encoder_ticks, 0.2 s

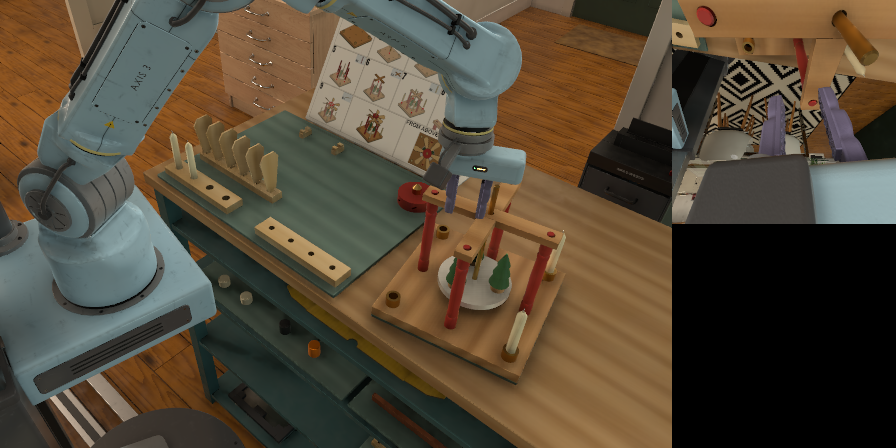R joints 55 32 29 96 -45 70 -70, 466 -316 223, -9 -9 -99, 58 -81 2, 30. Torso joints 587. Base. Camera -30 -710 710, 45 61 -65, 81 -59 1
2675,2415,2377,3144,1535,2842,1247,30,587,0,0,2048

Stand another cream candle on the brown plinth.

2651,2365,2382,3227,1581,2805,1358,30,586,0,0,2048
